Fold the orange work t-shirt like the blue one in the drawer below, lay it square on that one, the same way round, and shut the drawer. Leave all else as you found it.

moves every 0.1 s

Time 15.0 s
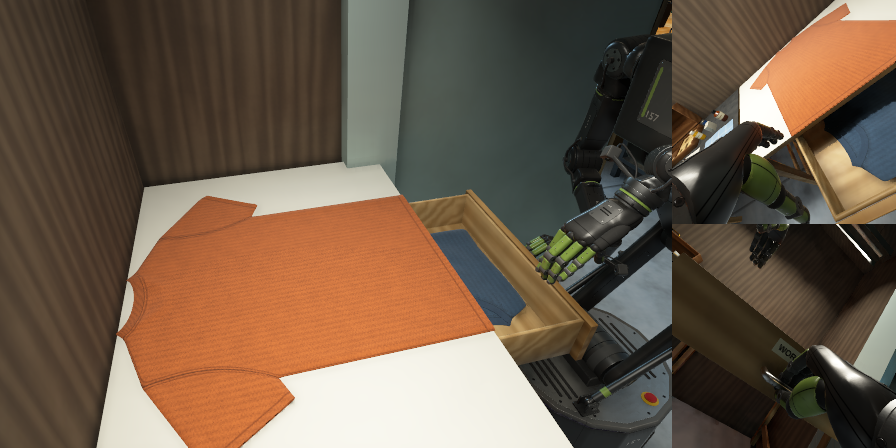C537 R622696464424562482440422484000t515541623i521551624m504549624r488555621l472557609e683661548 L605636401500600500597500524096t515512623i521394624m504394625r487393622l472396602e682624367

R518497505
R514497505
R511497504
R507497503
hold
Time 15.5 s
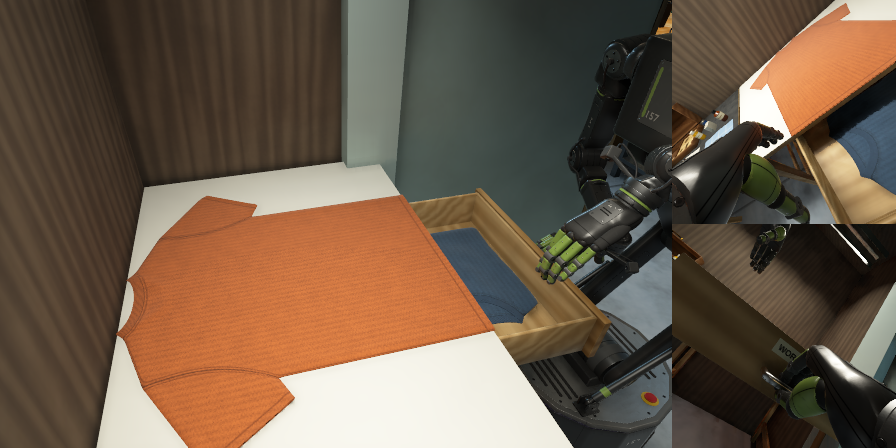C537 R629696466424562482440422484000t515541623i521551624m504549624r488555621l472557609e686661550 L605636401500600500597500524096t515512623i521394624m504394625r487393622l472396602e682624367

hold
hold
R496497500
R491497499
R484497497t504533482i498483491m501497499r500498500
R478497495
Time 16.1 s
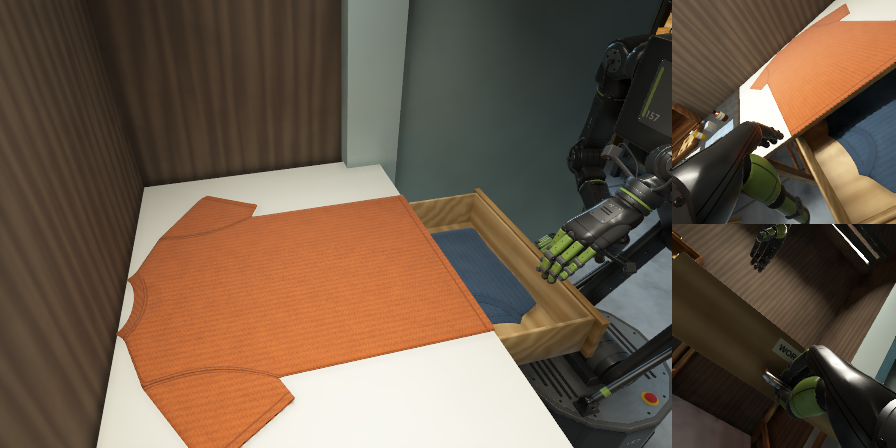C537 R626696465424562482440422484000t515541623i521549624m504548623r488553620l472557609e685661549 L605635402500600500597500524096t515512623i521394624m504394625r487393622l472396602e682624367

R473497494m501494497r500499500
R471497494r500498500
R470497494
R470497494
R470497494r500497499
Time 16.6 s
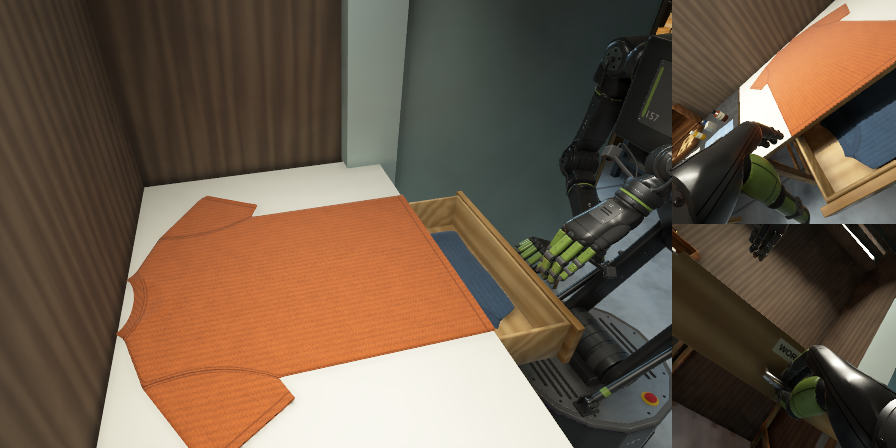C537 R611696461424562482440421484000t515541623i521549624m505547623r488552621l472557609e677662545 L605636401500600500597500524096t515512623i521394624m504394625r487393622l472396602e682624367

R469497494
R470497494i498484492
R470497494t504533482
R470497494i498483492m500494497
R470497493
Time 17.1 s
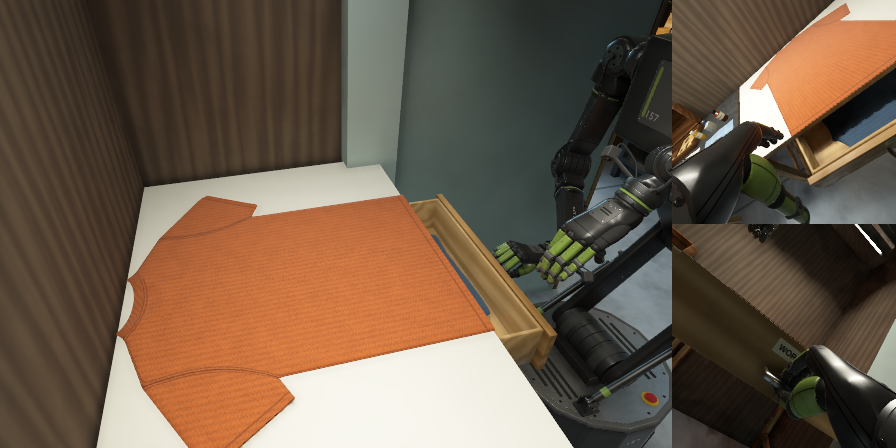C537 R596696458423562482440421484000t515541623i522549624m505547623r487551621l472557609e669661539 L605636401500600500597500524096t515512623i521394624m504394625r487393622l472396602e682624367

R470496493
R470496494i498483491
R471497494
R472497494t504534482i498482490
R472497494499500500500r501499500
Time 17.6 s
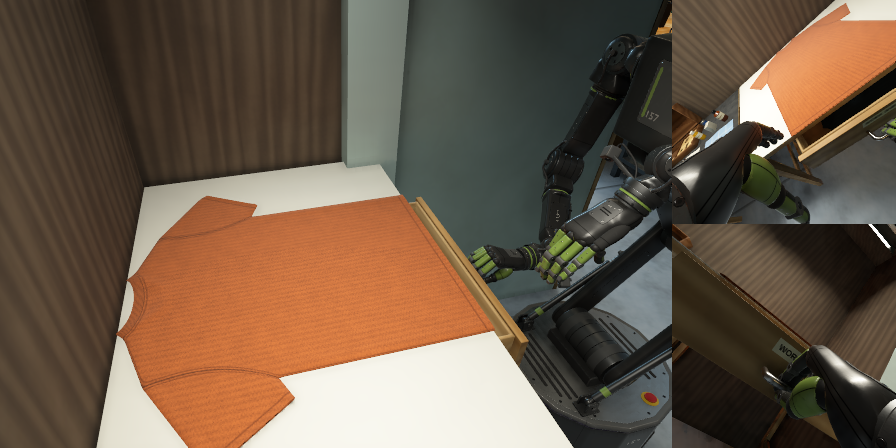C537 R580696454423562482440421485000t515541623i521549624m505546623r487551620l472556609e660659532 L605636401500600500597500524096t515512623i521394624m504394625r487393622l472396602e682624367

R472497494
R475496495i498483491
R478496495
R483497497
R488497498
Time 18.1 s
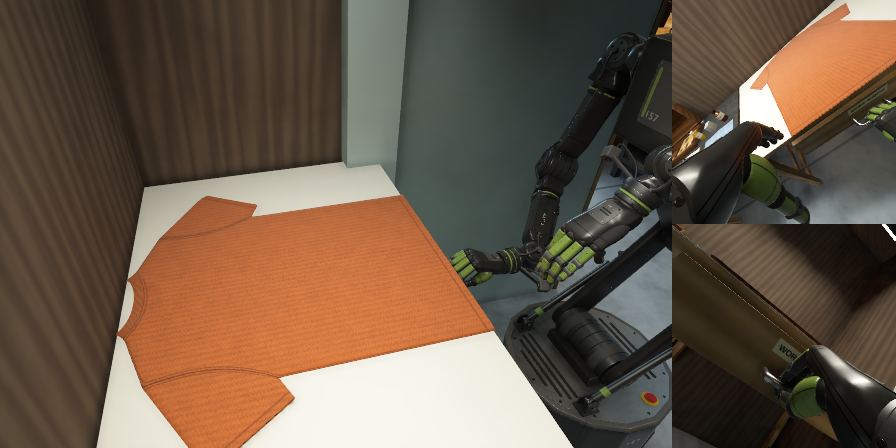C537 R567696451423561481441421485000t515541623i521549624m505546623r488551621l472556609e652655525 L605636401500600500597500524096t515512623i521394624m504394625r487393622l472396602e682624367

R494496499
hold
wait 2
Rt502519493i499491496m500497499l500498499
Rt500501500i500499500m500499500l500500501
R500497501t500498500i500502500m500502500r500502500l500502500
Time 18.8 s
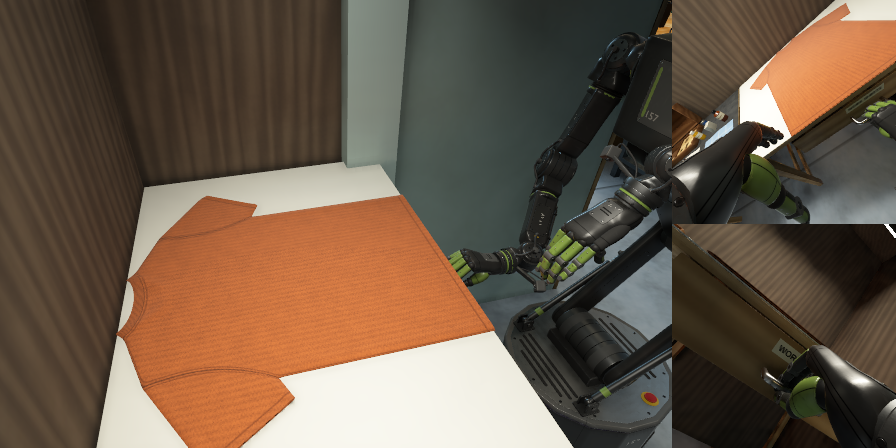C537 R566695450423561481440421485000t515538624i521549624m505546624r488551621l472556609e651655524 L605636402500600500597500524096t515512623i521394624m504394625r487393622l472396602e682624367

Rt500497500i500504500m500505500r500505500l501503500
Rt500492499i500513501m501512501r500508500l500508500
Rt500481499i500517501m500522502r500519501l499515500
Rt500480499i500518501m499517501l500513500
Rt500490501i500512501m499515501r500511500l500510500
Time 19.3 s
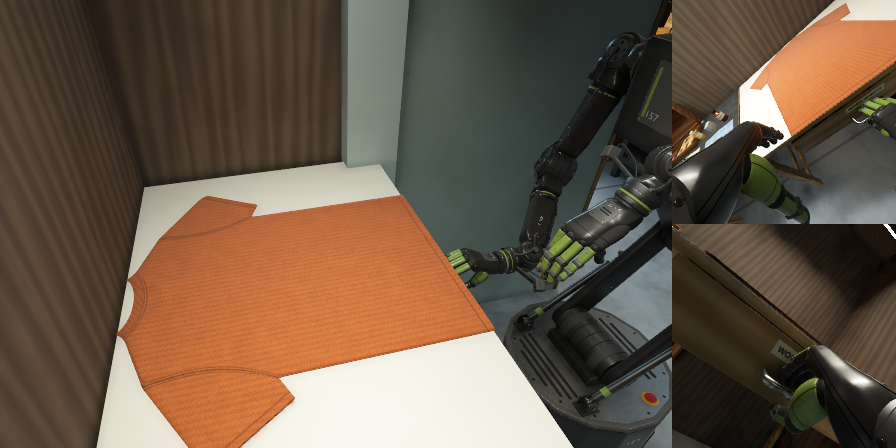C537 R566695450423561481440421485035t515518624i521568625m505567624r488570622l472572609e650655524 L605636401500600500597500524096t515512623i521394624m504394625r487393622l472396602e682624367

Rt500499501r499506500l500506500
Rt500503501i500503500m499507501
Ri500503500m499506501
Rm499506501
Rm499506501
Rm499506501
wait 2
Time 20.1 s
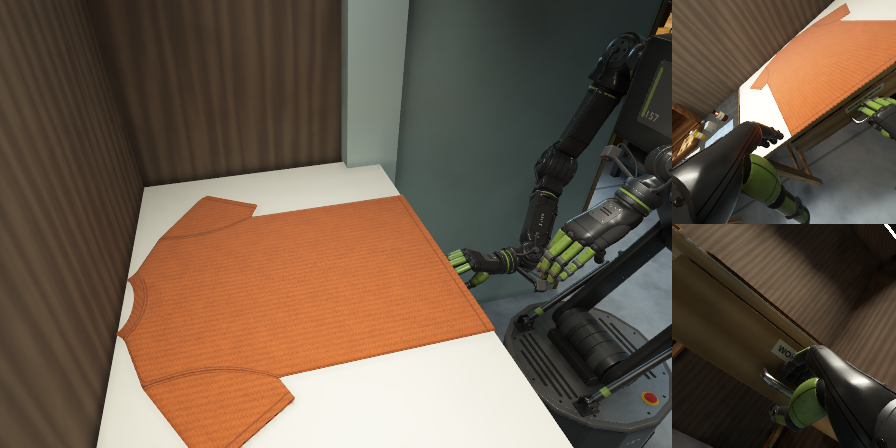C537 R566695450423561481440421485039t515520625i521574626m504573625r487574622l472576609e651655524 L605636401500600500597500524096t515512623i521394624m504394625r487393622l472396602e682624367

R505494503 L498499499500499500500t500489501i500511501m500512500r500512500l500509504
R511489504 L495500497500498500500
R517486505m500499500 L493500495500498500500t500487501i500513500m500512500r500511500
R521483507m501497500e511506519 L491500494500497500500t500488500i500511500m500512500r500512500l501507503
R525480508500498499500m501496500 L488501492500496500500t500488500i500512500m500512500r500512500l501513503
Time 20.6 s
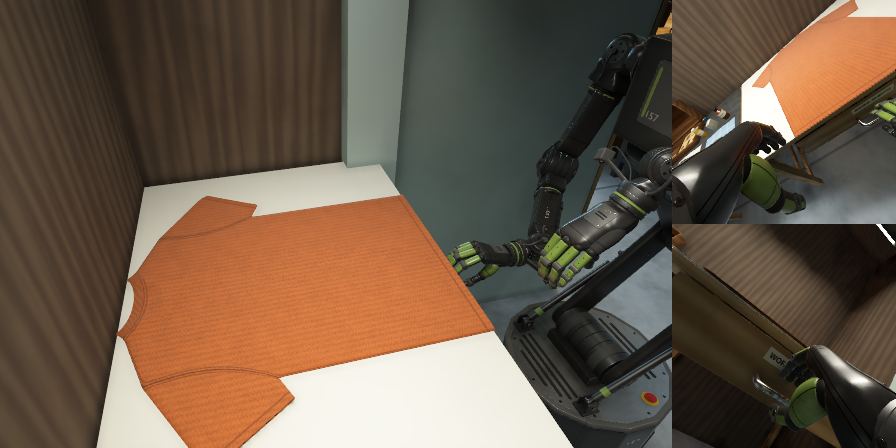C537 R573689452424562481440421485040t515520625i521574626m503576626r487574622l472576609e655657531 L601636399501600500596500528073t515497625i521410625m504409625r488408622l472405607e680624368

R527479508501495497500 L486502490499495500500t500497500i500501500m500503500r500507500l500508503
R527477509503491494500 L485501489499495501500t500489500i500506500m500502500r500506500l500507501
R527476509504488493500 L484501489500495501500t500496500i500504500m500504500
R527476509504487492500e500496535 L484502489500494500500
R527476508504486492500e492492534 L484502489500494500500t500495500i500504500m500503500
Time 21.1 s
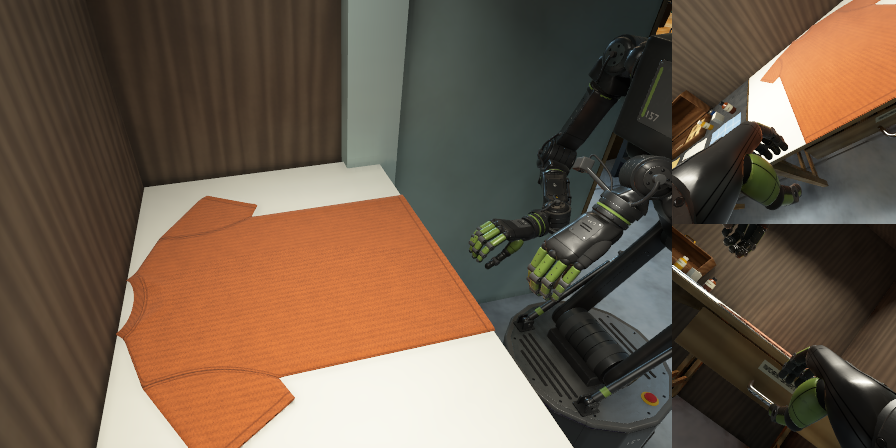C537 R588677456435571472435430470039t515520625i521574626m504573626r487574622l472576609e660658549 L593638392501600500593499537053t515486625i521419625m504418625r488419622l473417609e675623370

R526478508504486492500e487489532 L484501489499495501500t501481497i500510499m500505499
R527479507504486491500 L484502488499495500500t500501500i500499500m500501500
R526480507504485492500 L483502488500495500500i500497500
R526482506505485493500 L483501489500495501500
R526483503507486495500 L484501489500494501500
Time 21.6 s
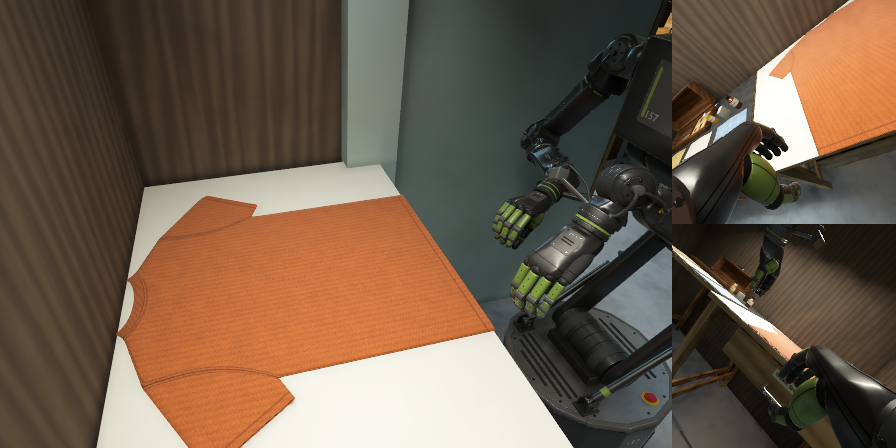C537 R604667459456582464438443447039t515520625i521574626m504573626r487574622l472576609e652651564 L583639385501600500589499546050t515485625i521420625m504420625r488419622l473417609e670622373

R527483500508485496500 L484501488500494501500
R528483497508485496500 L484502488499495500500
R528483494508486496500e473485498 L484502489499495500500
R529484491508485496500e472486491 L484502489500494501500
R530484488508485496500e474489485 L484501488500494501500
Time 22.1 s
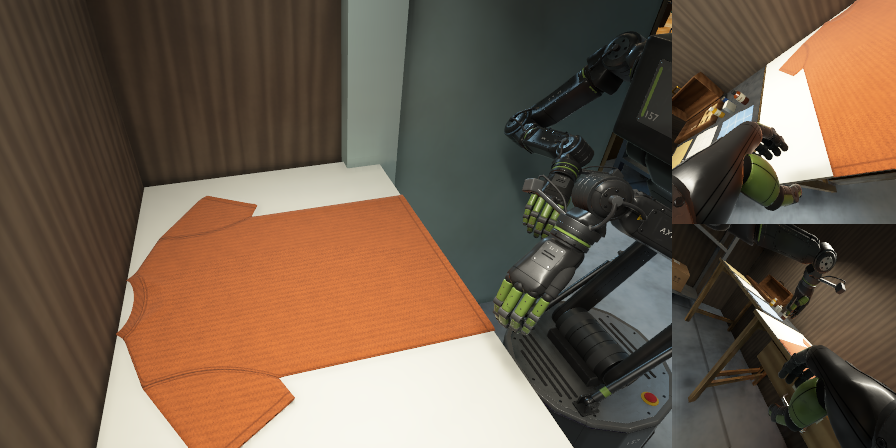C537 R620658456472590467452457423039t515520625i521574626m504573626r487574622l472576609e639643565 L573641378500600500583500555052t515487625i521420625m504420625r488419622l473417609e663620376

R531484485507485497500e475491477 L485501488500495500500
R531485482507485497500e476491471 L484501488499495501500
R531486480508485496500 L484502488499494501500
R531486478508485496500 L484501488500494500500
R531487476508486496500 L484502489500495500500
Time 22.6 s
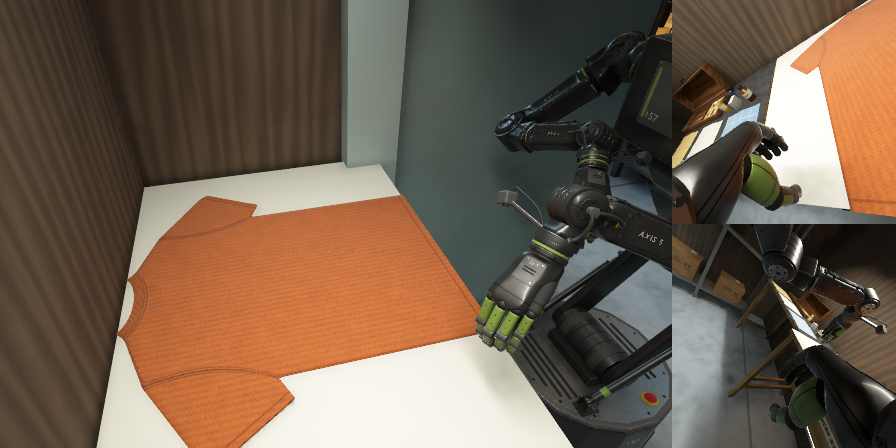C537 R637651446487596475475472407039t515520625i521574626m504573626r487574622l472576609e626639547 L564643371501600500577499564052t515487625i521420625m504420625r488419622l473417609e656617381

R532487474508486497500 L484501489499495501500
R531488474507486497500 L485501489499495501500
R529490474507487497500 L486500491500495500500
R525492477506489497500 L488500492500496500500
R521493480504490497500 L490500493499497501500
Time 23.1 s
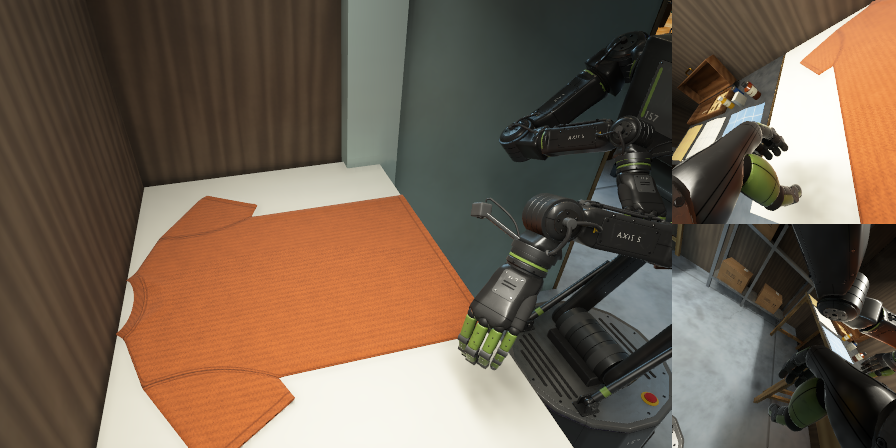C537 R653646432497599487498487401039t515520625i521574626m504573626r487574622l472576609e622633522 L555644365501600501571499571052t515487625i521420625m504420625r488419622l473417609e648611386

R517494484503492498500 L492500495499497501500
R514495488503494499500e495486481 L495499497
R508497494e494488490 L498498499500499500500
hold
hold
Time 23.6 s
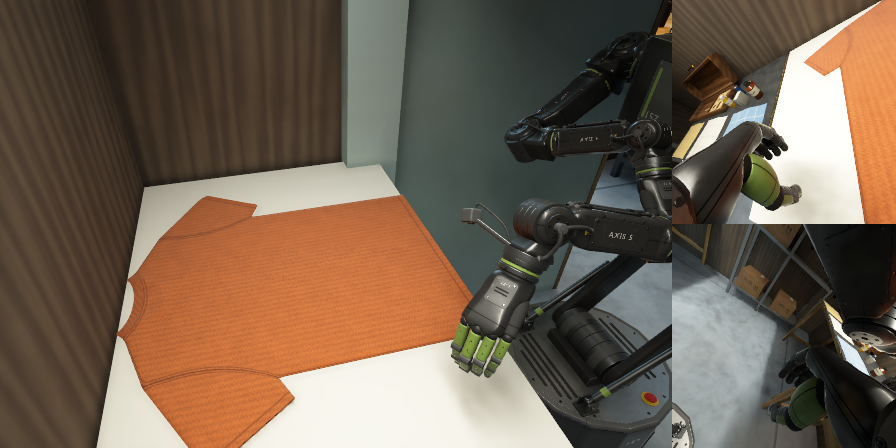C537 R659645426500600492507492401039t515520625i521574626m504573626r487574622l472576609e620628513 L553645362500600500569499573052t515487625i521420625m504420625r488419622l473417609e645608389

hold
hold
L501499501
B502500500
B507500500
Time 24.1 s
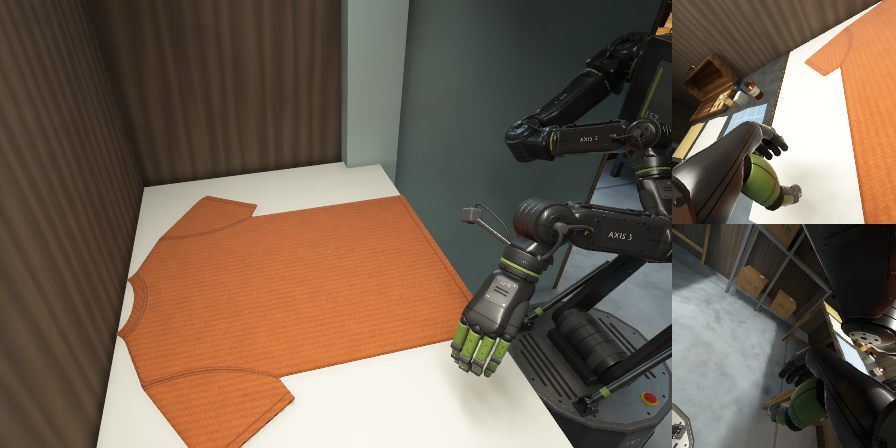C537 R659645426500600491507491401039t515520625i521574626m504573626r487574622l472576609e620628513 L552645362500600500569500573052t515487625i521420625m504420625r488419622l473417609e645608389

B513500500
B521500500
B528500500
B534499500
B539499499
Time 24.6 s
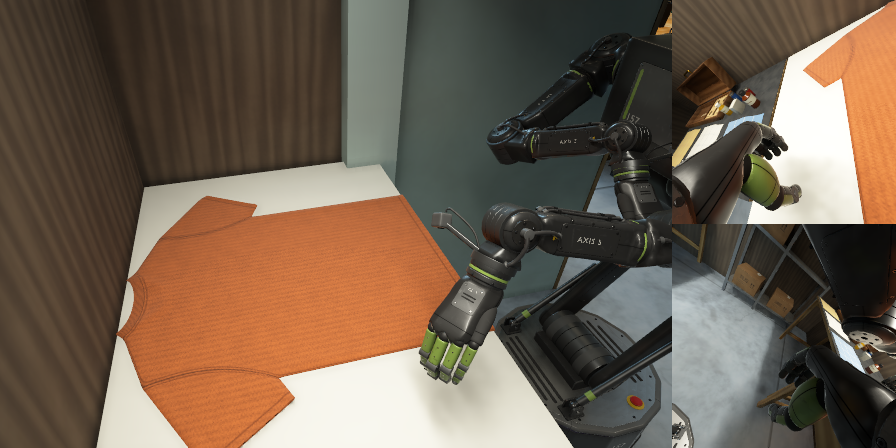C537 R644645423500600491507491401039t515520625i521574626m504573626r487574622l472576609e608628511 L538645359500600500569500573052t515487625i521420625m504420625r488419622l473417609e632608386

B545500499
B549500500
B552499500
B554499500
B556500499
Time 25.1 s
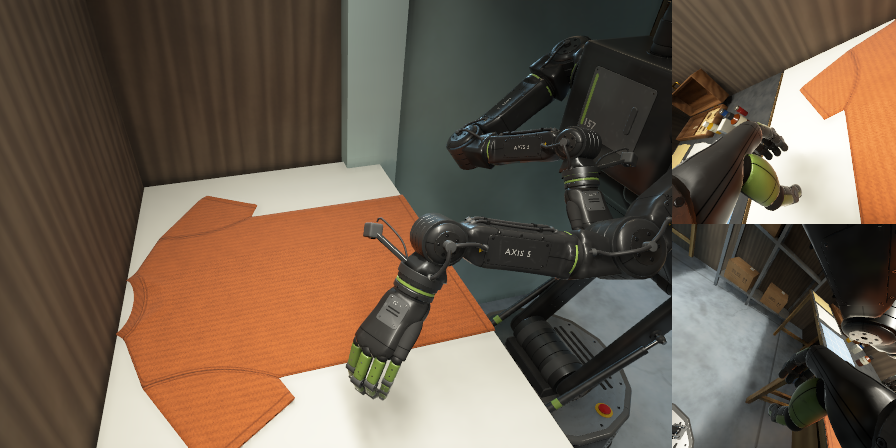C537 R617645416500600491506491401039t515520625i521574626m504573626r487574622l472576609e581628504 L510645353500600500569500573052t515487625i521420625m504420625r488419622l473417609e606608380

B557500499
B556499500
B556499500
B553500499
B550500499
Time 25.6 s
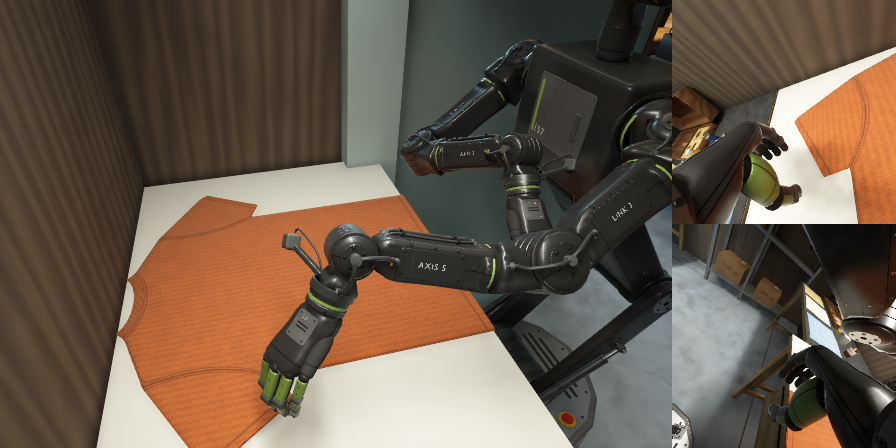C537 R586645409500600491506491401039t515520625i521574626m504573626r487574622l472576609e551628497 L480645346500600500569499572052t515487625i521420625m504420625r488419622l473417609e575608373

B545499500
B541499500
B536500500
B530500500
B523500500
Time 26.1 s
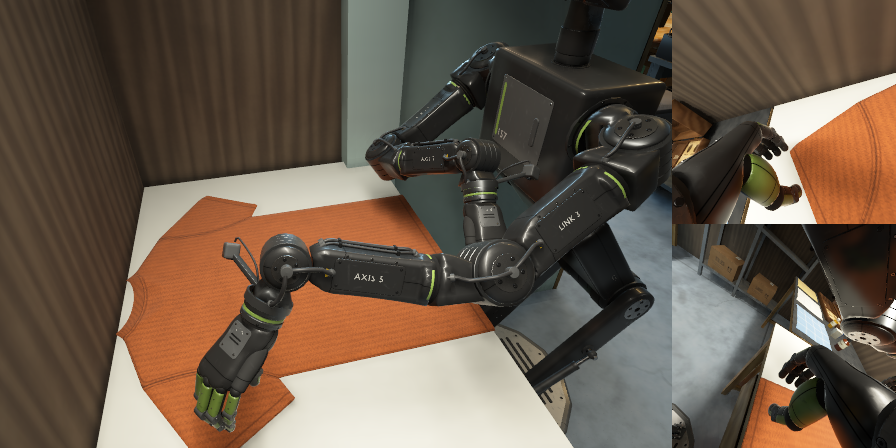C537 R567645405501600491506491401039t515520625i521574626m504573626r487574622l472576609e530628492 L460645342501600500569499573052t515487625i521420625m504420625r488419622l473417609e554608367

B516500500
B509500500
hold
hold
hold
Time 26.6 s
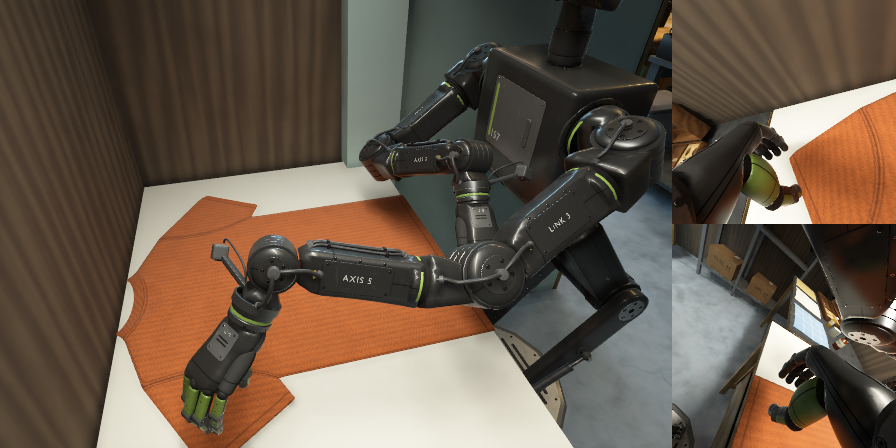C537 R564644404500600491506491401039t515520625i521574626m504573626r487574622l472576609e526628491 L458645341500600500569500573052t515487625i521420625m504420625r488419622l473417609e550608366

hold
hold
R500504495501498500500e496492497 L499504499
R501509490502496500500e493485492 L499509498
R501513486503495501500e492482490 L499515497
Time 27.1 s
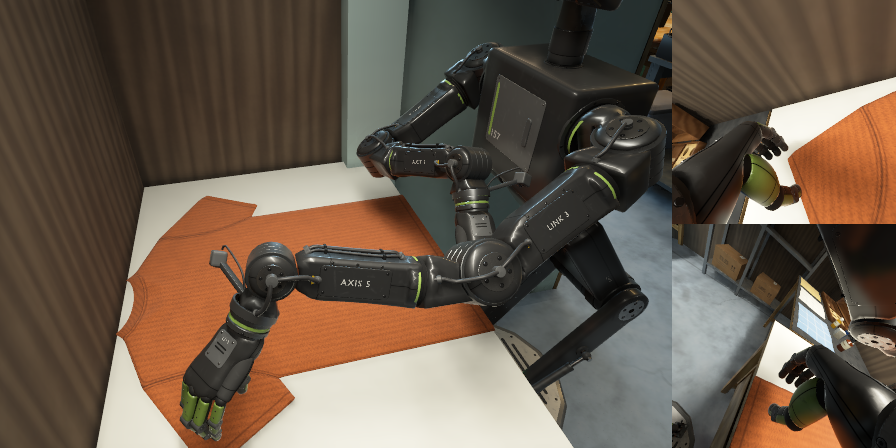C537 R564648401501600494510494401039t515520625i521574626m504573626r487574622l472576609e524625490 L457648340500600500569499572052t515487625i521420625m504420625r488419622l473417609e549608367

R500516486503494501500e493482489 L499518497
R500518488503494500500e495484490 L499518497
R500519492503495500500e499493492 L500518499499499500500
R500519496502496500500 L501518500
R501520499502497500500 L501518501
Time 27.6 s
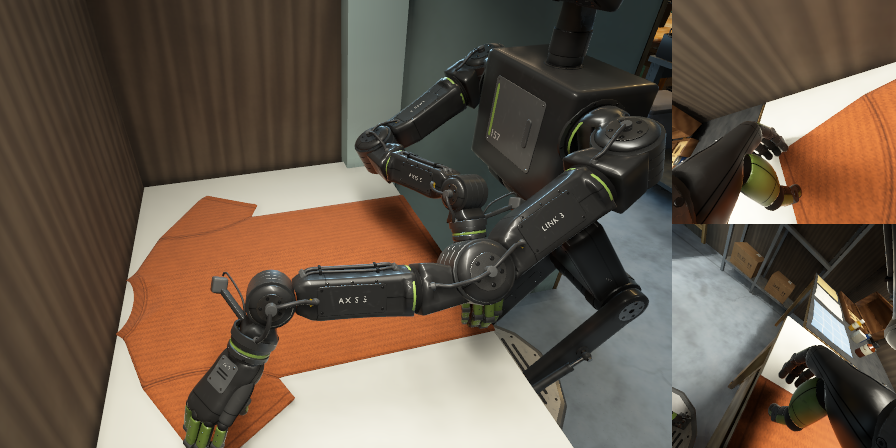C537 R564659396501600500520500402039t515520625i521574626m504573626r487574622l472576609e523619485 L456659338501600500568500573052t515487625i521420625m504420625r488419622l473417609e548610370

R501518501 L501515501
R501514501 L502512501
R500507501 L502506501
R500501501
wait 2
R501499501
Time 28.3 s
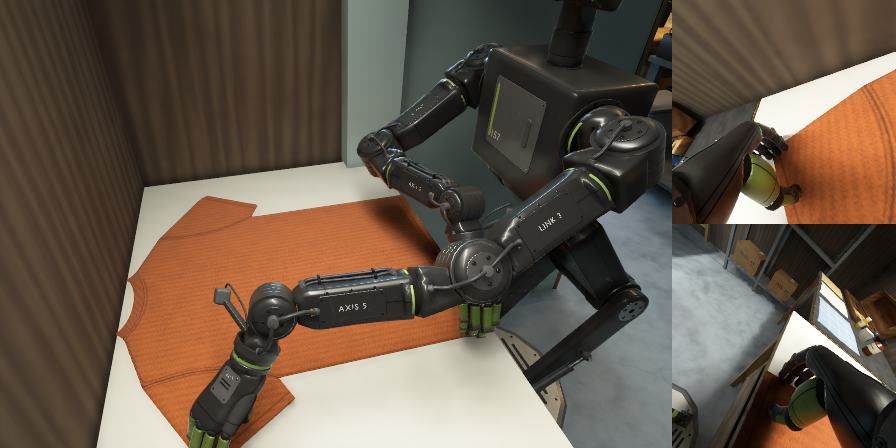C537 R564664396501600500520500402039t515520625i521574626m504573626r487574622l472576609e524622486 L456664338501600500568500573052t515487625i521420625m504420625r488419622l473417609e548611372

hold
L502497502
L502496503
hold
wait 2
R501501501 L502501501
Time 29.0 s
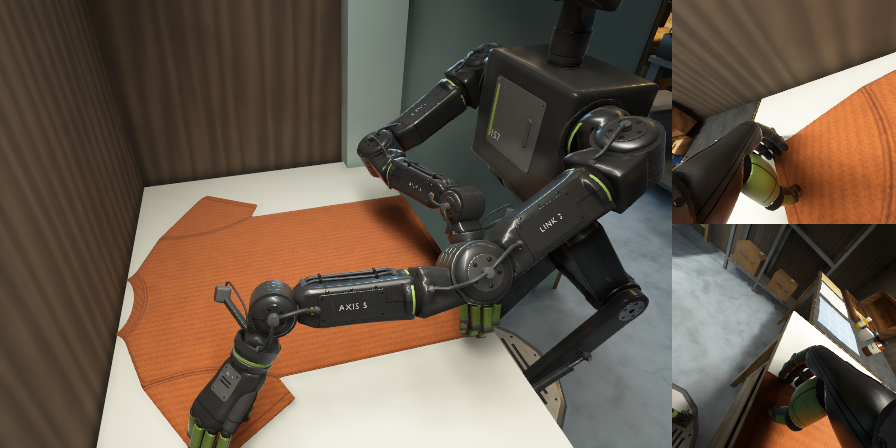C537 R564664396501600500520500402039t515520625i521574626m504573626r487574622l472576609e524622486 L456664339501600500568500573052t515487625i521420625m504420625r488419622l473417609e548612371

R501503501 L502503501
R501503501
hold
Rt501501500 Li500499500
Rm500501500
R500501502t501506500i500495500m500494500r500495500l500495500 Lt500495500i500505500m500505500r500505500l500504500
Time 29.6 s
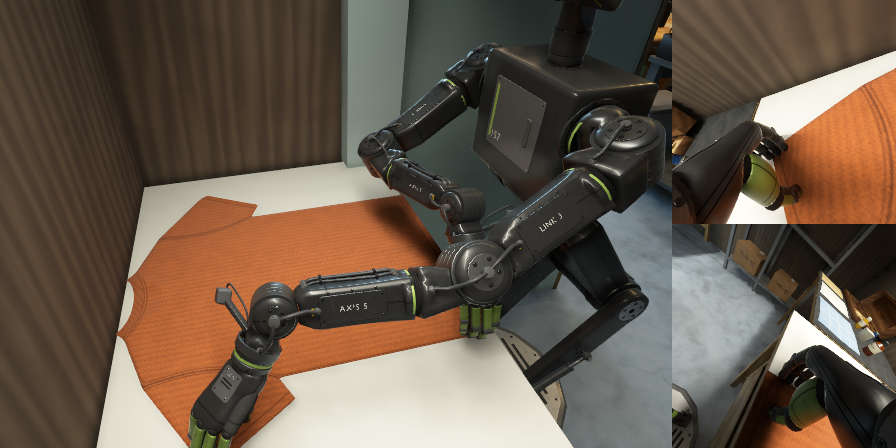C537 R564664396500600500520500402039t514520625i521574626m504573626r487574622l472576609e524622485 L456664339500600500568500573052t515487625i521420625m504420625r488419622l473417609e548612371

R500502503 L502501502
R500502504i500494500r500495500l500495500 L503501503t500495500m500505500r500505500l500504500
R500502505t500506500i500494500m500494500r500495500l500495500 L504501504t500495500i500505500m500505500r500505500l500504500
R499502504t501506500i500494500m500494500r500495500l500495500 L504501503t500496500i500505500m500505500r500505500l500504500
R499502504t501505500i500494500m500494500r500495500l500495500 L504501503t500496500i500505500m500505500r500505500l500504500
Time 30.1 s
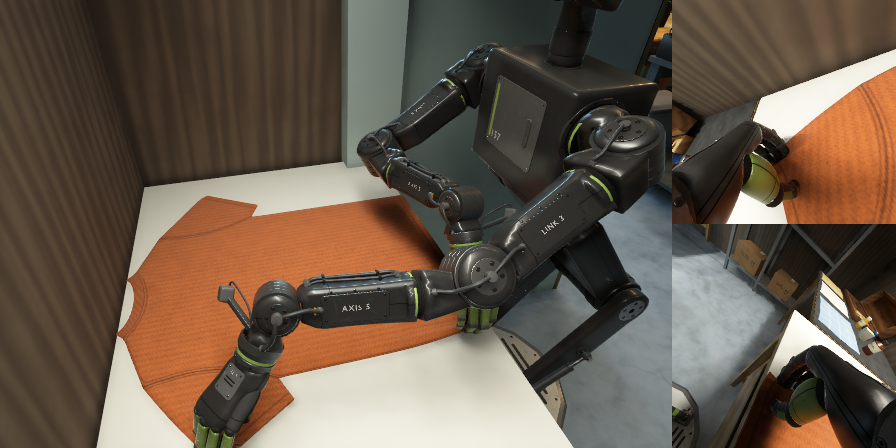C537 R564664397500600500520500402022t515526625i521564626m504563626r487565622l472567609e524622487 L457664340500600499568500573037t515480625i521427625m504428625r488428622l473424609e550613371

R499502505t501506500i500494500m500494500r500495500l500495500 L504501504t500496500i500505500m500505500r500505500l500504500
R500503505t500506500i500494500m500494500r500495500l500495500 L504501504t500496500i500505500m500505500r500505500l500504500
R500503505t500506500i500494500m500494500r500495500l500495500 L504501504t500496500i500505500m500505500r500505500l500505500
R499503505t500507500i500494500m500494500r500495500l500495500 L504501504t500496500i500505500m500505500r500505500l500505500
R499503505t501507499i500493499m500494499r500495500l500495500 L504501503t500496500i500505500m500505500r500505500l500505500
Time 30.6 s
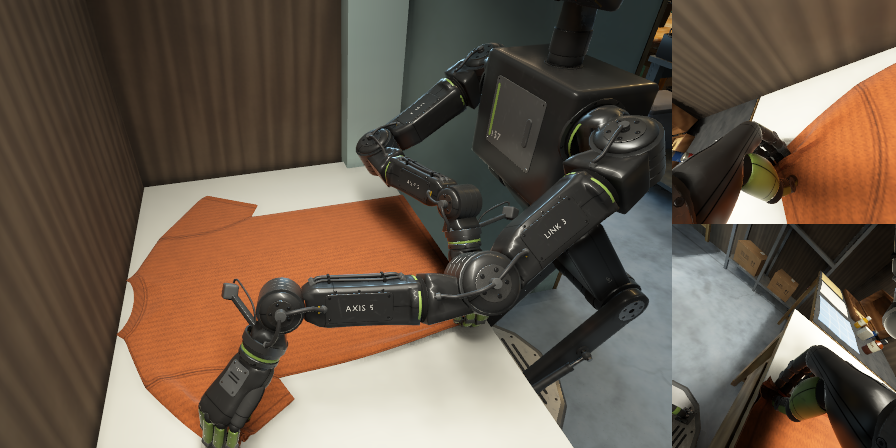C537 R563664399500600500520500402007t515533625i521555626m504554626r487557622l472560609e523623488 L458664341500600499568500573023t515473624i521434625m504436625r488436622l472431609e551615369

R499503505t500508499i500493499m500494499r500495500l500494500 L503501503t500496500i500505500m500505500r500505500l500505500
R500503505t500508499i500494499m500494499r500495500l500494500 L504501503t500496500i500505500m500505500r500505500l500505500
R500503504t500502500i500494499m500495500r500495500l500494500 L504501504t500496500i500505500m500505500r500505500l500505500
Rt501509497m500497498r500493500l500494500 L504501503t500496500i500506500m500505500r500505500l500506500
Rt503526490i499486494m501493496 L504501504t500496500i500506500m500505500r500506500l500506500
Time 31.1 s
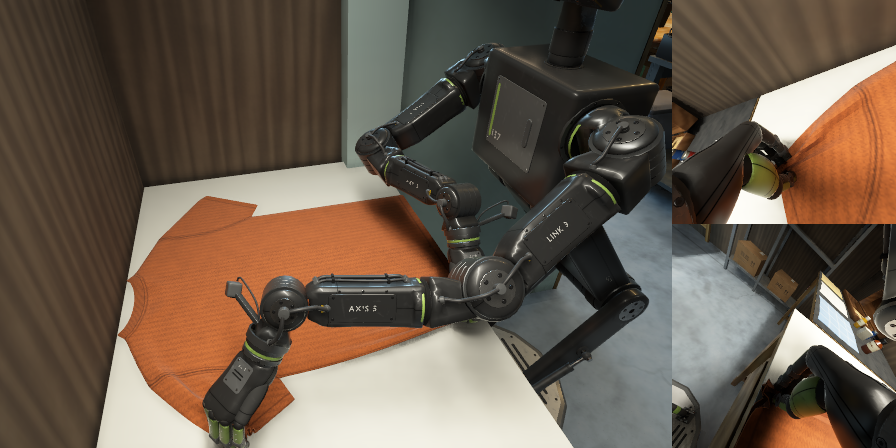C537 R563664399500600500520500402000t514535625i521551626m504550626r487549622l472551610e523623489 L459664342500600500568500573010t516467624i521442626m504443625r488443622l472440609e553617368

Rt505540480i498479490m501489494 L504501504t499495500i500506500m500505500r500506500l500506500
Rt506543476i497477488m501487493 L503501504t499495500i500506500m500505500r500506500l500506500
L503501503t500495500i500507500m500506500r500506500l500506500
Rt507542477 Lt500493499i500508498m500506499r500505500l500506500
Lt500492499m500506499l501505500
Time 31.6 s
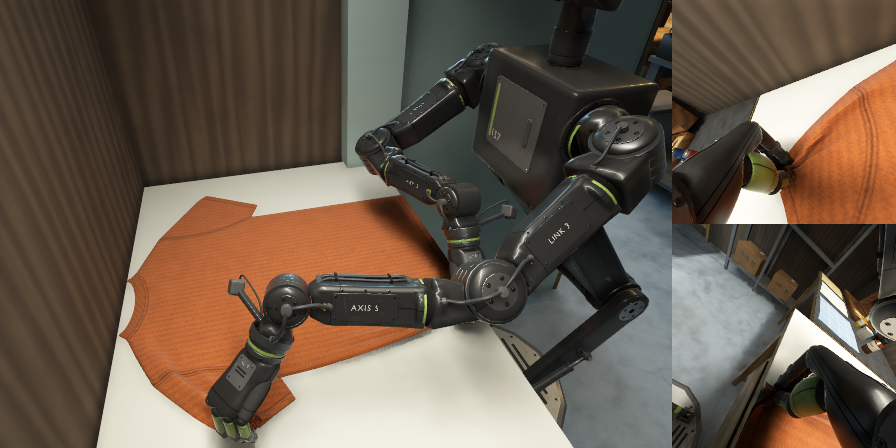C537 R563664400500600500520500402000t513537625i521551626m504550626r487547622l472549609e523623489 L460664343500600499568500573001t515465626i521449626m504449626r488452622l472449610e554618368

Lt501489497i499507498m500504498
Rt507542477i497476488 Lt503473489i498514494m501508495
Lt505459479i497522489m501512493
Rm501486493 Lt507456476i499525487m501513493
hold
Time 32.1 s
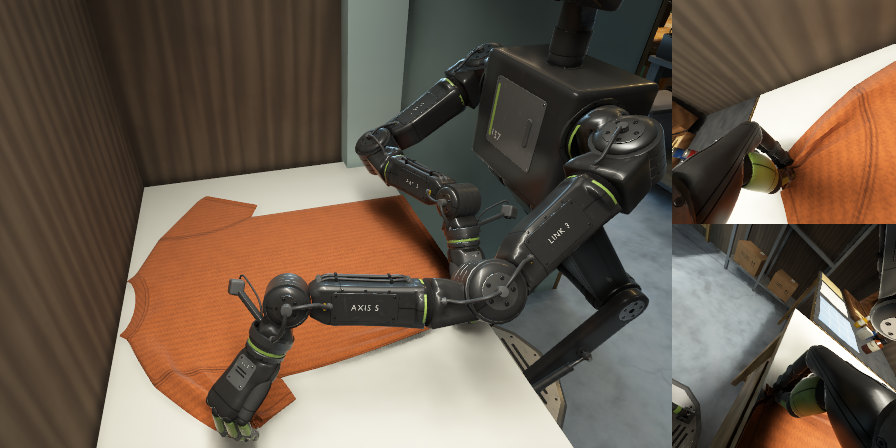C537 R563664400500600500520500402000t513538625i522550626m505551626r487547622l472549609e523623490 L460664343500600500568500573000t515463625i521449626m505450626r488453622l473451610e554618368

Rm501486493 Lt506457476
Li497525487
Lt506457476
Rt508542477i496476488m502486493
Lm501513493
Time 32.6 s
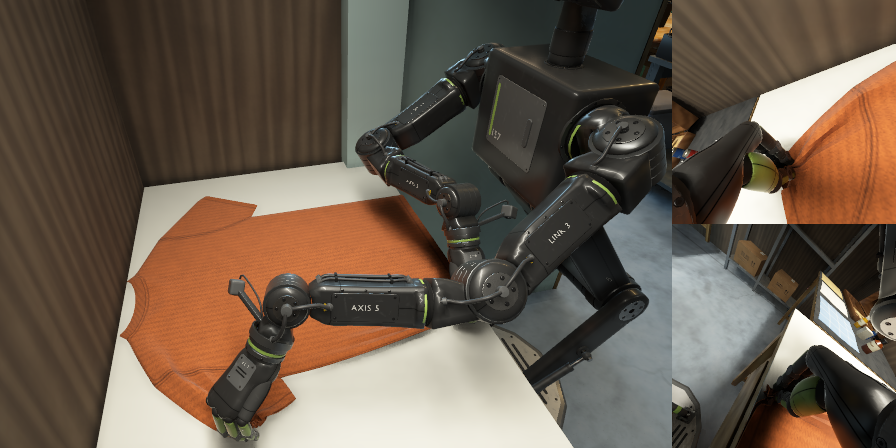C537 R563664400500600500520500402000t512539624i522549625m503550626r487547622l472549609e523623490 L460664343500600500568500573000t515463625i522449626m504450626r488453622l473451610e554618368

Rt508542477m503485493
R499502502500500500500m503485492 L501499502500501500500
R499500502t508543476 L501495502500502500500i496526487
R499497503499500500500i496476487 L501489503500503500500t505457476
R499495504498500500500 L500482504500504501500t505457476
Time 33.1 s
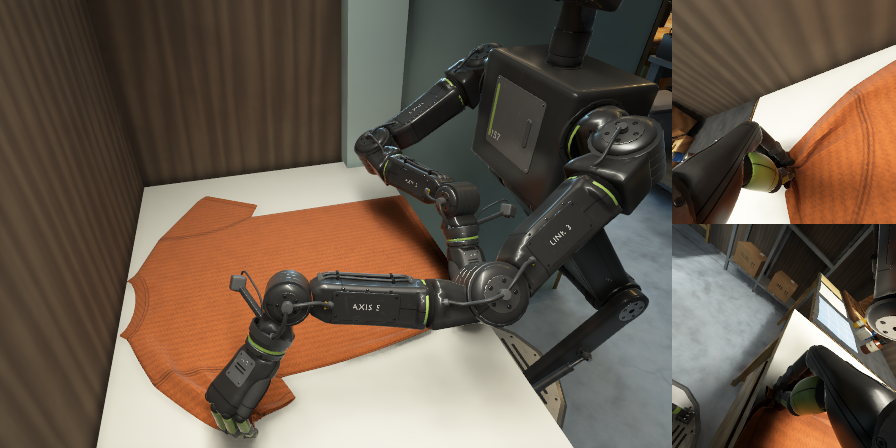C537 R563664400501600499521499402000t512540624i522549625m502550627r487547622l472549609e523623490 L460661344500600500571500571000t516463625i522449626m503453625r488453622l473451610e554618367

R500492504498500500500 L500477505500505501500t505456476m503511494
R501490504498500500500 L500475507499506500500
R500489505498500500500i496477488 L499474509499506500500m503511494
R499489506497500499500 L498474511500506500500
R499489507497500499500 L498474513500507501500
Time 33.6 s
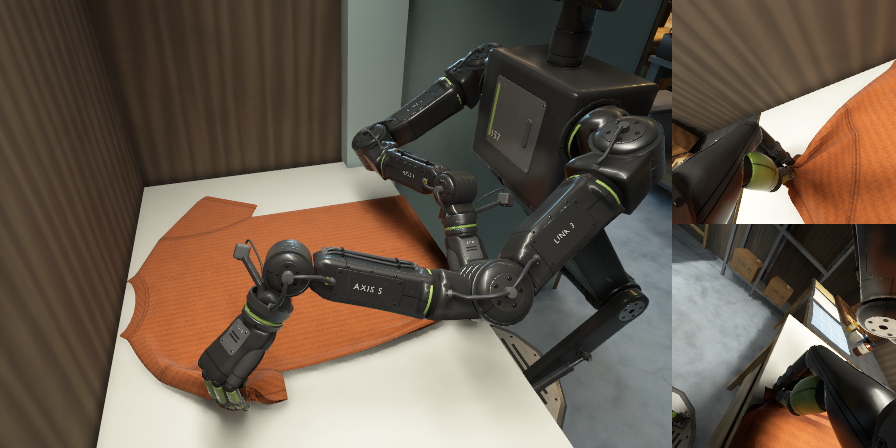C537 R562658402501600494520494402000t512540624i522549625m502550627r487547622l472549609e521622493 L459648348499600499578501562000t516463625i522449626m503453625r488453622l473451610e554615365

R499490507498500499500 L498476515500507501500
R499491507498500500500 L498477517500506500500
R499492508497500500500 L497478519500506500500
R499492509497500499500 L496480520499507500500
R499492510498500499500 L496482521499507500500e494491503
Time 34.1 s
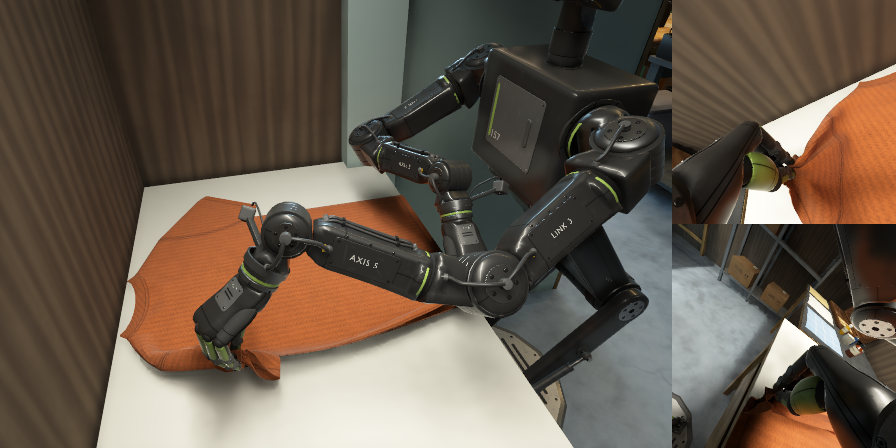C537 R561654406503599490520489403000t512540624i522549625m502550627r487547622l472549609e520622499 L457637357499600498586502552000t516462625i522449626m503453625r488453622l473451610e552612366

R499493510498500500500 L496482522500506501500
R498493510498500500500 L496483522500506501500
R498494510497500499500 L496485524500506501500
R498495511497500499500 L495487525500506500500
R499495511498499499500 L495489526500507500500
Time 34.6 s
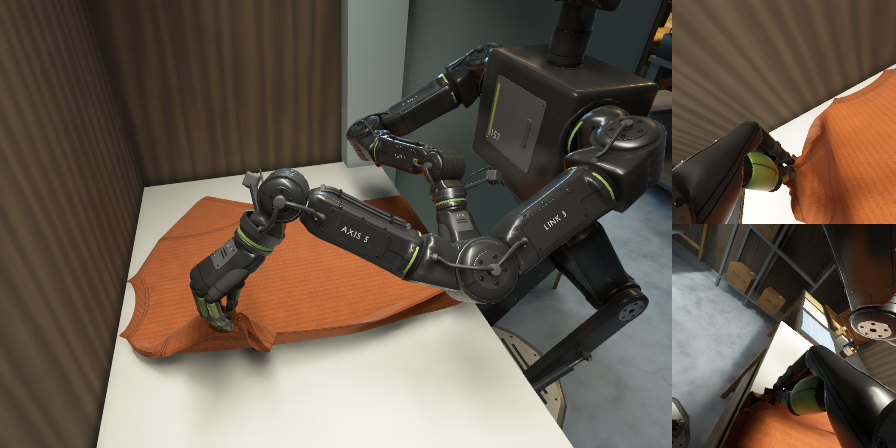C537 R560651411503599485520485403000t512540624i522549625m502550627r487547622l472549609e518622506 L454630370498600499591503541000t516462625i522449626m503453625r488453622l473451610e549608369

R498496511498499500500 L495490525500506501500
R498497511497500500500 L495491525500506501500
R498497512497500499500 L495493526500506501500
R498498511498500499500 L496495525500506500500
R499499510498500500500 L497496522500505500500
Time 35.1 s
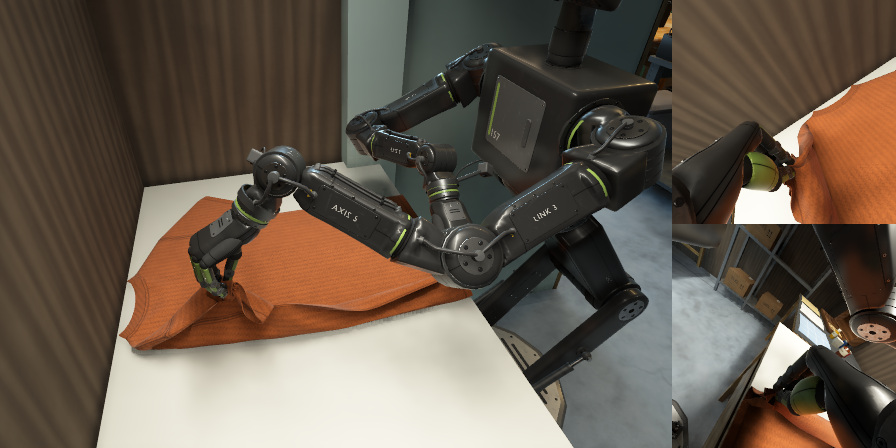C537 R558650416504598481520480404000t512540624i522549625m502550627r487547622l472549609e518622514 L451626383497600499595503531000t516462625i522449626m503453625r488453622l473451610e545607374

R500499508498500500500 L497497518500504501500
R499499506 L498498514500503501500
R500499504 L499499509500502500500
L500499504
hold
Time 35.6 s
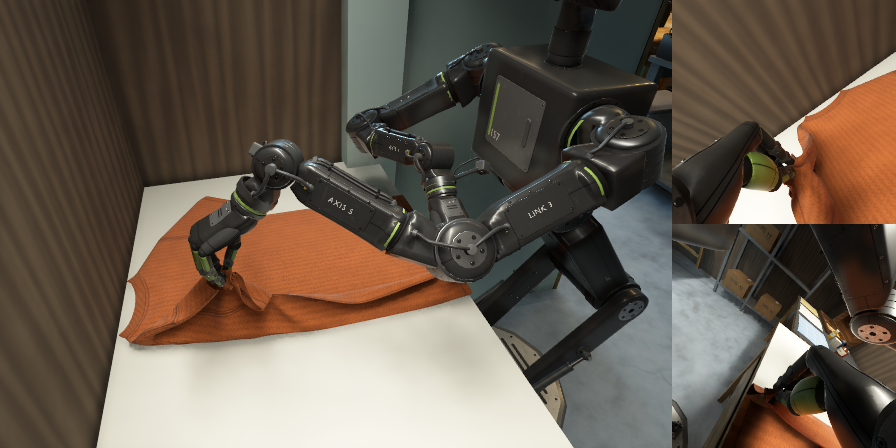C537 R558650419505598479520479404000t512540624i522549625m502550627r487547622l472549609e518623517 L449626388496600499596504527000t516462625i522449626m503453625r488453622l473451610e544607377

hold
hold
hold
R501499500499500500500 L501499500
hold
